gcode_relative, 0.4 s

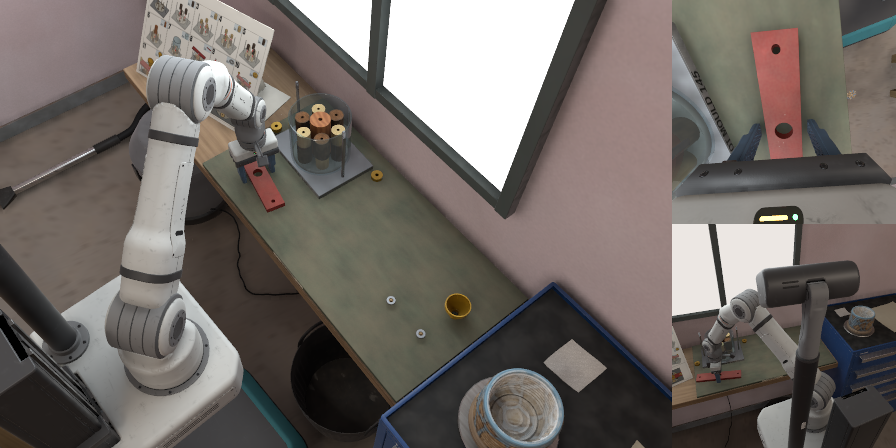R 502 306 26, 0 0 -100, -97 25 0, 66. Base. Camera 8 -555 1285, 36 41 -84, 75 -66 0

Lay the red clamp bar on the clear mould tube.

G91 G1 X-0.2 Y-0.4 Z-0.4 A0.2 B0.3 C-0.4 S26.5
